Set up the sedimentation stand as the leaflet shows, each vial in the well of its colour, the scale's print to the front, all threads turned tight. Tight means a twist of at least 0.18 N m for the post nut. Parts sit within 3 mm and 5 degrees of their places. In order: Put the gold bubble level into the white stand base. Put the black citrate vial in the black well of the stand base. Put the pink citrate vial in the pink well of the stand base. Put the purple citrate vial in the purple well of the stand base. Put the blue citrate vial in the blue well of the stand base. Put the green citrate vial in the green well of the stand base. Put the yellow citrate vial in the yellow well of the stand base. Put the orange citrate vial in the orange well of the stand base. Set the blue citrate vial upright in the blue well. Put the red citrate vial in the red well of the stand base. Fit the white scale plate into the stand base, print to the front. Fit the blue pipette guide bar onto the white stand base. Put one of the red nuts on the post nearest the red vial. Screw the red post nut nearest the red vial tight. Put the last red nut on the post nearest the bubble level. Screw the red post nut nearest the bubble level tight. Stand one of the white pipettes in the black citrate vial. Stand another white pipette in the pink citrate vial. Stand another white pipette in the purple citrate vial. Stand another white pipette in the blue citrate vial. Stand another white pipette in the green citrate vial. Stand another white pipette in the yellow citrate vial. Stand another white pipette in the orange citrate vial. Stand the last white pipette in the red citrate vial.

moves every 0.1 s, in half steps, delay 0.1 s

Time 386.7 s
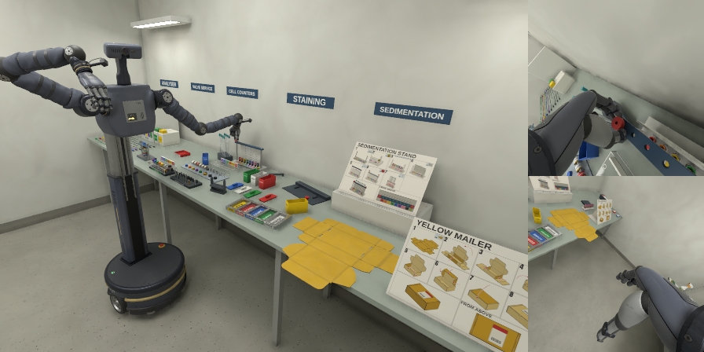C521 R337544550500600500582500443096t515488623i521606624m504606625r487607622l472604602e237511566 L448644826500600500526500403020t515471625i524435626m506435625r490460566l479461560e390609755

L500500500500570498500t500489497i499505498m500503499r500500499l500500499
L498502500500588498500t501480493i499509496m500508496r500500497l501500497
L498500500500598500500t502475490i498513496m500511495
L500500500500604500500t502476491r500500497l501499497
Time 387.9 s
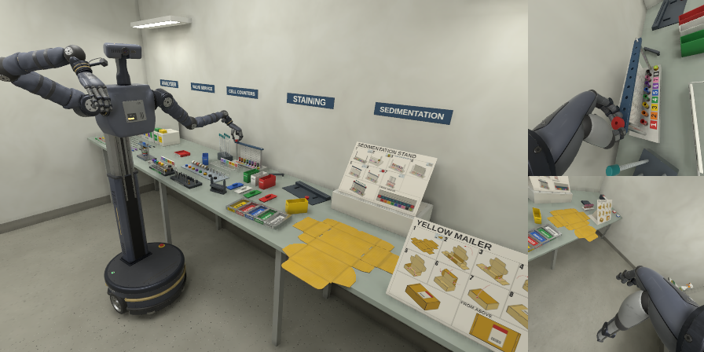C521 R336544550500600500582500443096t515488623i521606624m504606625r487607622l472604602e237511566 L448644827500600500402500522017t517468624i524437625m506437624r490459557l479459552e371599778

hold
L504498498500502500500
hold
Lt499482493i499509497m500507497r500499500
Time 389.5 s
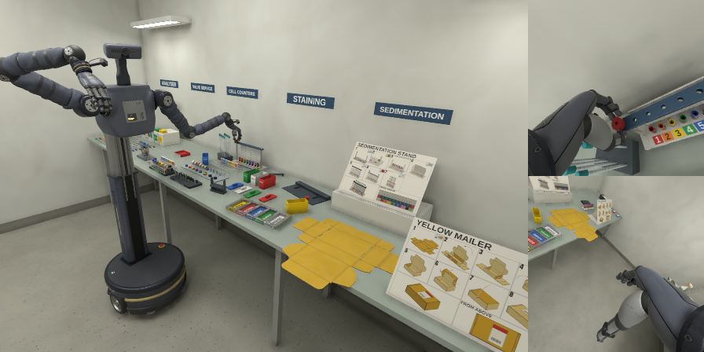C521 R336544550500600500582500443096t515488623i521606624m504606625r487607622l472604602e237511566 L448644826501600500460500408029t516475624i524432625m506432625r490459562l478460556e373616761

L502502500500390502500r500501503l500500502
L500500500500396502500r500500502
L498498500500420502500i500499500r500500502
L498500500500450502500l501500501
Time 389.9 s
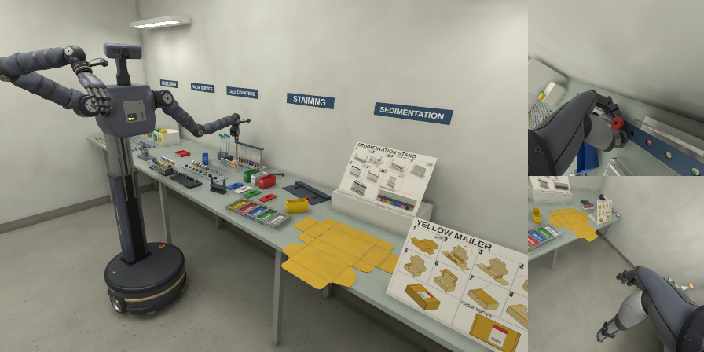C521 R337544550500600500582500443096t515488623i521606624m504606625r487607622l472604602e237511566 L449644826501600500531500405029t515475624i524432625m506431625r490460565l478460558e390609756

L498500500500476502500
hold
L498500500l500501501
hold
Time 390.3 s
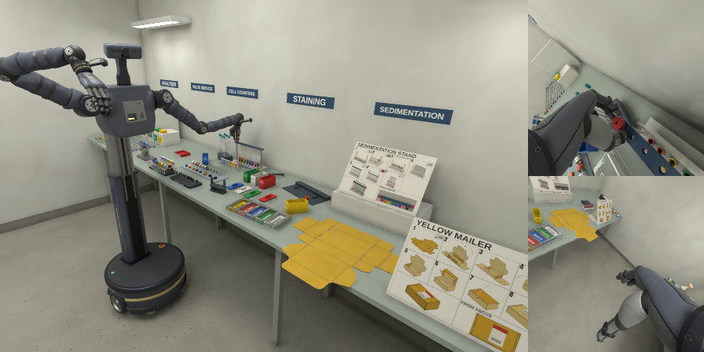C521 R336544550500600500582500443096t515488623i521606624m504606625r487607622l472604602e237511566 L448644826500600501541500409030t515475624i524431625m506431625r490460566l479461559e393606756

Lt500495500i500503500m500504500
L500500500498502500500i500504500
L498500502498508500500t500495500i500504500m501504500
L498500502500518500500t500496500i500504500m501505500
L498502500500530500500t499500500i500504500
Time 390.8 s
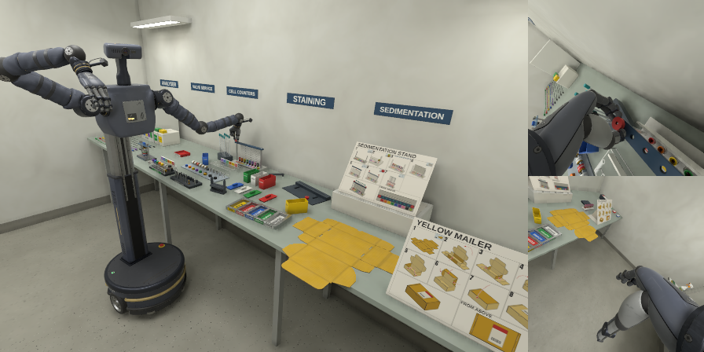C521 R337544550500600500582500443096t515488623i521606624m504606625r487607622l472604602e237511566 L448644827500600500537500407021t515471625i524435625m506435625r490460566l479461560e391607756

L500502500500548500500t500495499i500501500m500502500
L500502500500568500500t500485495i499505498m499505497r500500498l500499498
L500500500500588500500t501476491i498509496m499509495r500500497l501500497
L498500500500600498500t501475490i498510496m499511494r500500497l501499497e422526525
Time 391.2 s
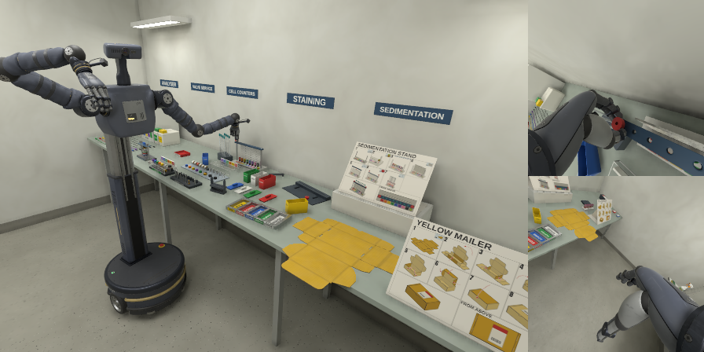C521 R337544550500600500582500443096t515488623i521606624m504606625r487607622l472604602e237511566 L448644826499600500496500400018t516469624i524437625m506436625r490460565l478461558e380615758

L498500502500604498500t501476491i499511497m500512495r500500497l501499497
L498498502500606498500i499511497r500500497
L500498502500606498500r500500497l500500498
L500500502500606500500t500477491r500500497l500500498
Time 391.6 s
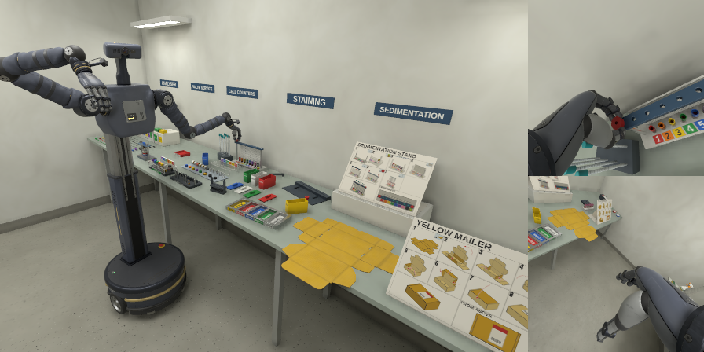C521 R336544550500600500582500443096t515488623i521606624m504606625r487607622l472604602e237511566 L448644826499600500427499431017t517468624i524437625m507436625r490460561l479460555e367614766

L500498502500606500500
L500498502498604498500r500499497l500499498
L502498502498590498500
L502498500500570498500
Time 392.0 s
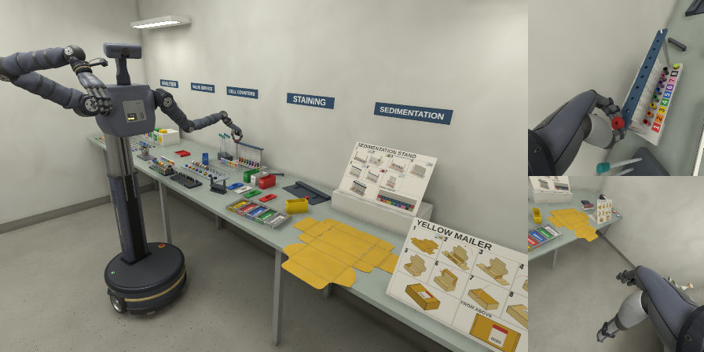C521 R336544550500600500582500443096t515488623i521606624m504606625r487607622l472604602e237511566 L448644826499600500400499501017t517468624i524438625m507437625r490459558l479459552e368602777

L502498500500540498500r500499499l500499499
hold
Lt499479493i498509497m499511496r499499499
Lt499477491i498510496m499512495r499499499
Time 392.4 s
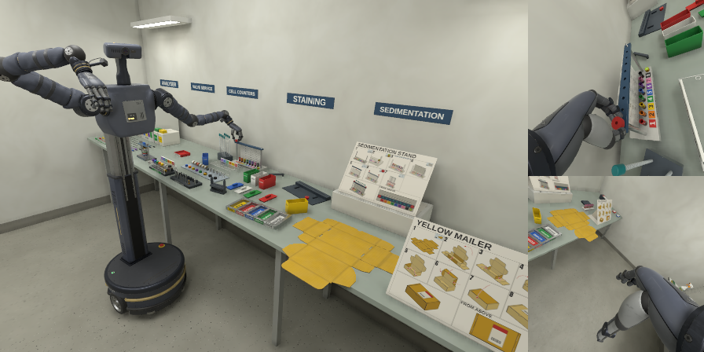C521 R336544550500600500582500443096t515488623i521606624m504606625r487607622l472604602e237511566 L448644827500600500403500525017t517469624i524438625m507437625r490458556l478458551e371598779

Lt499482494i499508497m499509496
L502498500498496500500t500494499i500503500m500503499r501500500
L502498500498490500500t500501500i500499500m501499500
L502498500500476502500t500502500i500498500m501498500
L500500500500460502500t500502500i500496500m500497500
